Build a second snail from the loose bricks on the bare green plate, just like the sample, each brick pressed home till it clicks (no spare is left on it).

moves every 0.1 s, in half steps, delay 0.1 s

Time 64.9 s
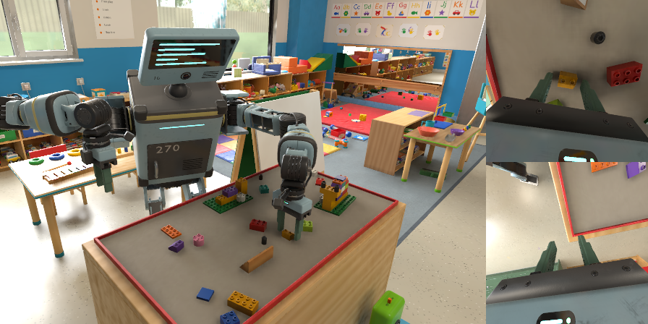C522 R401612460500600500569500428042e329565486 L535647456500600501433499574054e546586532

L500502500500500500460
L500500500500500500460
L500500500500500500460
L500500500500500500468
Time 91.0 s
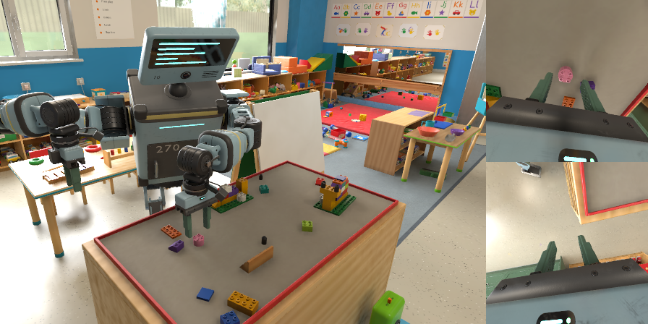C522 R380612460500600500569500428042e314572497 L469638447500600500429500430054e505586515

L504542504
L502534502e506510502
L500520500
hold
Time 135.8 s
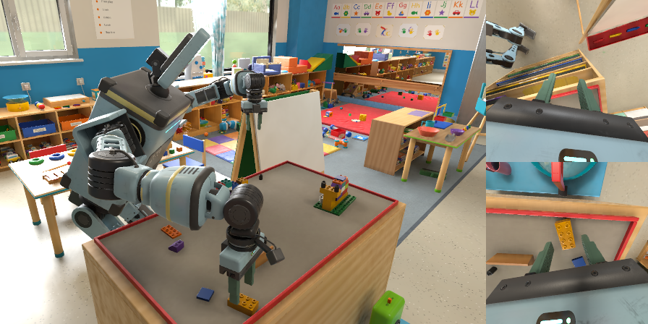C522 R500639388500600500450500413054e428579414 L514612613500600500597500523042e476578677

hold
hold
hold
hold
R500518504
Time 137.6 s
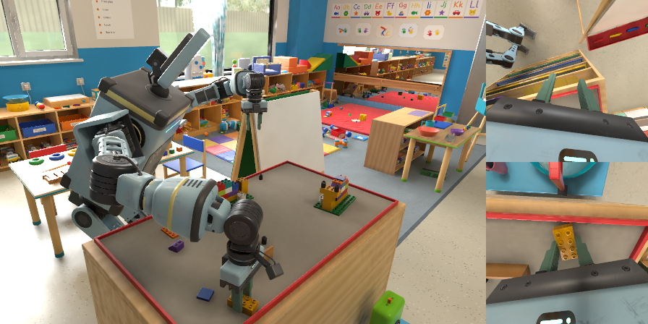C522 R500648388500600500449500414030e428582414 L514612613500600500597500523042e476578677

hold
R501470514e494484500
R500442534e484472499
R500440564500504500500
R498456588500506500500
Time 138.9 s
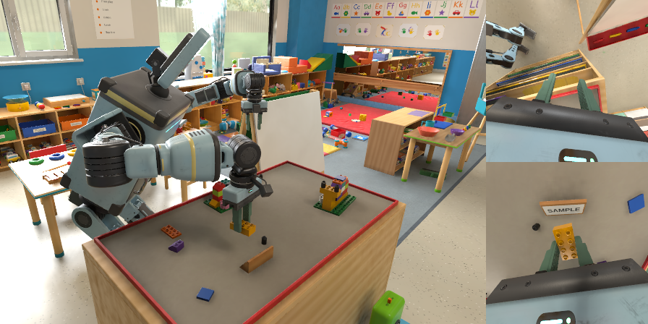C522 R500627438500600499441500420030e426572414 L514612613500600500597500523042e476578677

R501486608502508500500
R501486608500508500500
R501488608500506502500
R501488608502506500500e553466539
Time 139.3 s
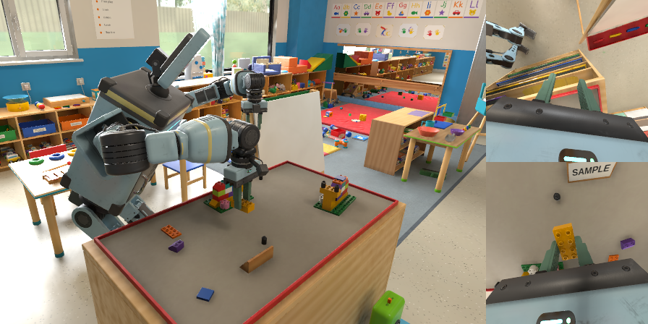C522 R501624462500600499436499423030e435567419 L514612613500600500597500523042e476578677

R501490608502506500500
R501490608500506500500
R501496608500508500500
R501498608502508500500
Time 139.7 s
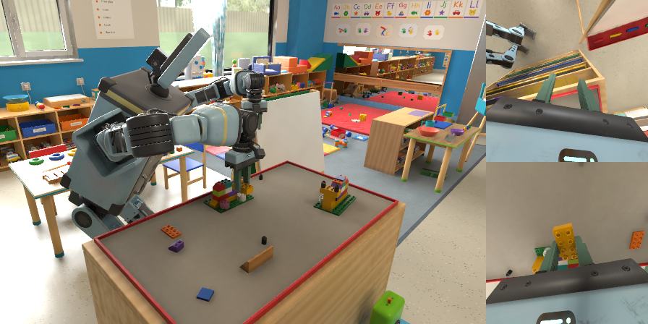C522 R501622486500600499433499426030e447560428 L514612613500600500597500523042e476578677

R501500608502506500500e556476565
R501504606502506500500
R500512602502506500500
R502522592500506500500
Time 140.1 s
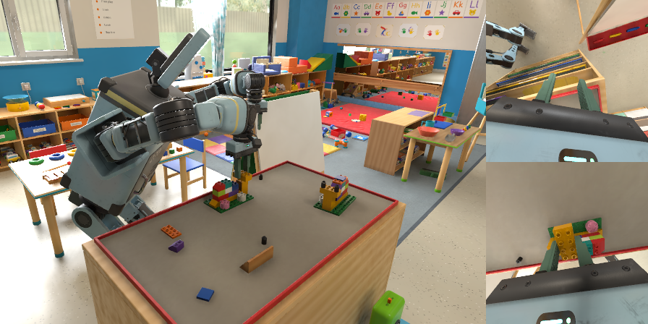C522 R501623509500600500429500430030e460556442 L514612613500600500597500523042e476578677

R500528562500504500500
R500526532
R501516510
R500506502
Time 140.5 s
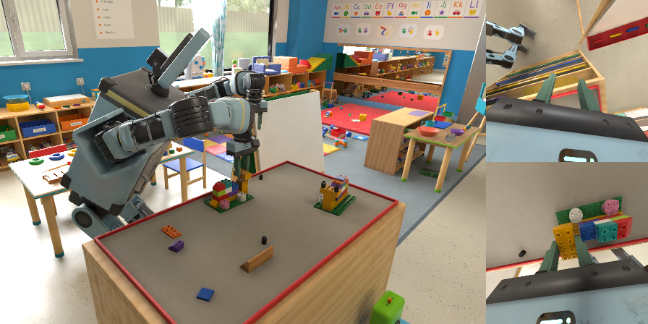C522 R501628521500600500427500431030e468557453 L514612613500600500597500523042e476578677

hold
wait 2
R500504502
R502508504
R502508504
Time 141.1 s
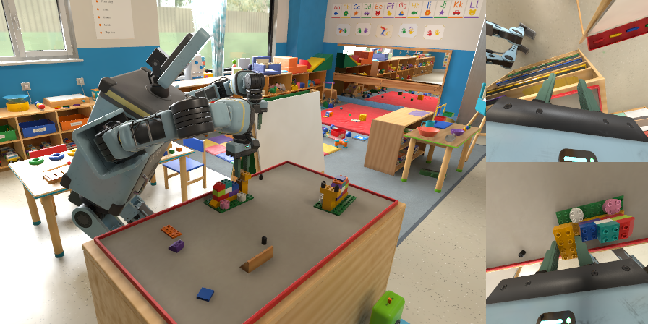C522 R501629521500600500427500431030e468557453 L514612613500600500597500523042e476578677

R500506502
R500506500
R500508498
R500512500
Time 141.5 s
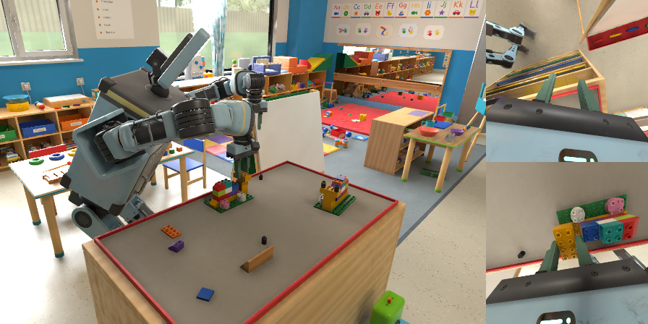C522 R501630522500600500427500431030e469558454 L514612613500600500597500523042e476578677

R500516500
R500522500500500500500
R500526500
hold
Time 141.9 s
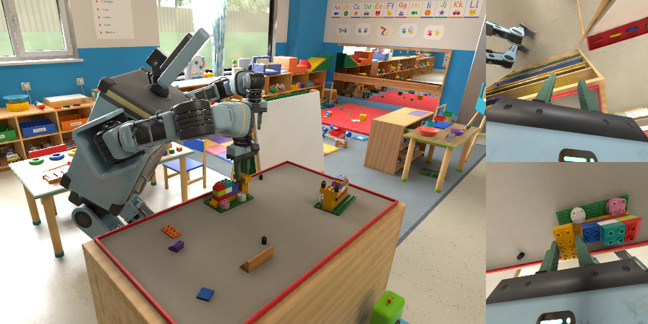C522 R501631522501600500427500431030e469559454 L514612613500600500597500523042e476578677

R500526500
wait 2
R500514500500500500500 L501482512
R500504500500500500512e496490500 L498466528
R500502500e498494500 L491466551
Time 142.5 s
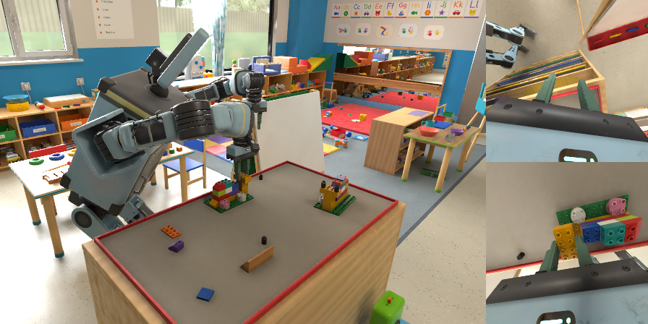C522 R501632522501600500427500431030e469559454 L514611614500600500597500523042e476578677

R500494502e498496498 L484480571
R500466502500500498496 L483502577
R505442510 L486520569
R522456539500500500500 L491528545
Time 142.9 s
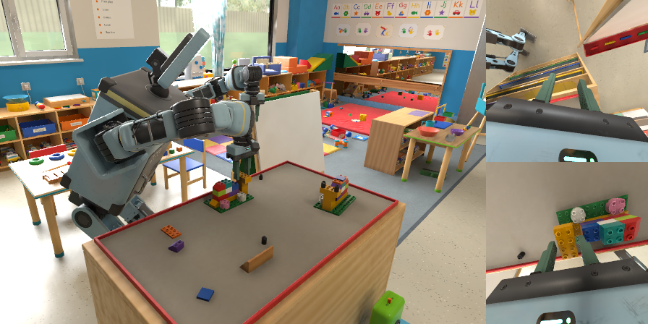C522 R501629522501600500427501431038e468557454 L511607627500600500597500523042e467578685

R538488570 L495530522
R547508585 L501520510
R547514585
R545522583
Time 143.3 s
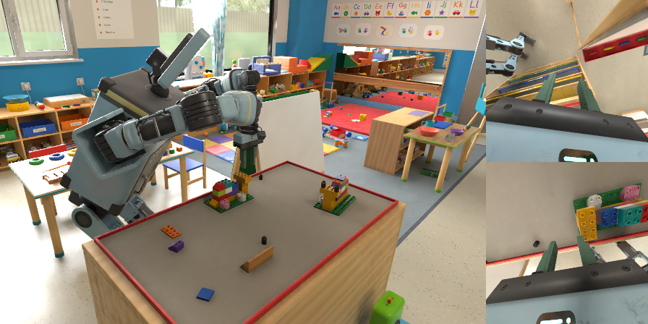C522 R508624534501600500427500431038e474556467 L510612634500600500597500523042e461581689

R543530579500500500500
R540544570
R534554558502500500500
R520552537
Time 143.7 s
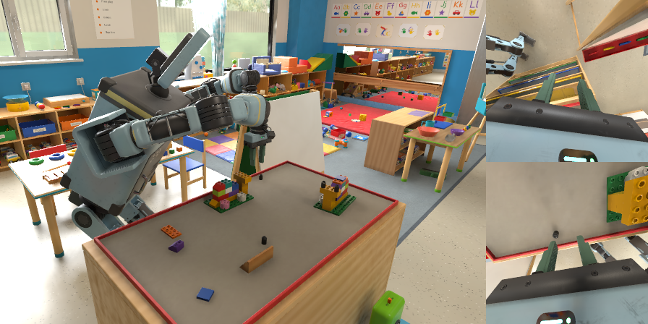C522 R518631551500600499427500431038e480563486 L510612634500600500597500523042e461581689

R511542517
R504524506
R500508500500500500500
hold
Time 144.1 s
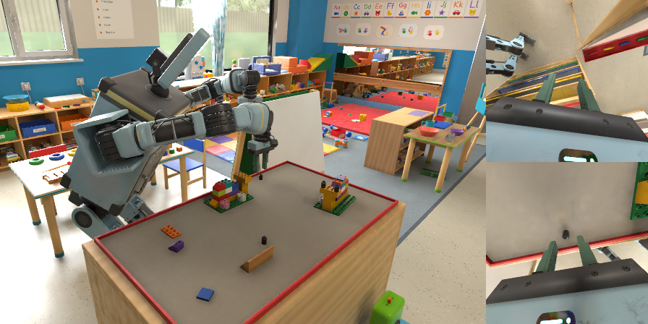C522 R520639557500600500427500431038e482569492 L510612634500600500597500523042e461581689

R500500500
R500504500
R502518500e500502504
R504534500
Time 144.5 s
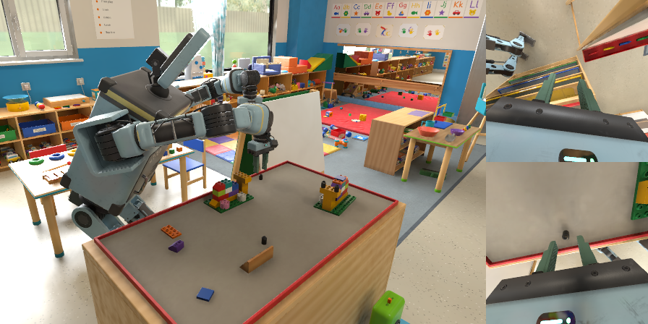C522 R520640557500600500427500431038e482569492 L510612634500600500597500523042e461581689

R504538500
R502534500
R500520500
R500506500
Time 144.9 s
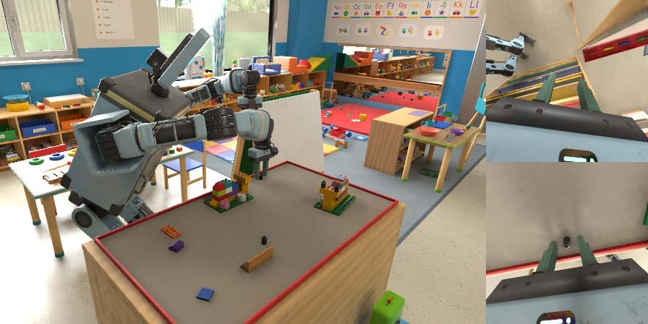C522 R521648557500600500427500431038e483572493 L510612634500600500597500523042e461581689

hold
R500498500500500500462
R500500500
hold
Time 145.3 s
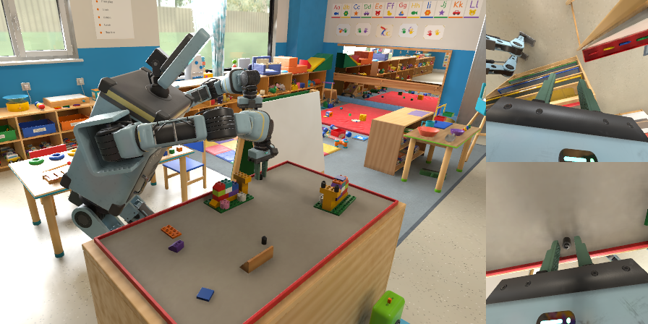C522 R521648557500600500427500431021e483572493 L510612634500600500597500523042e461581689

hold
hold
hold
R498470492
R493440482
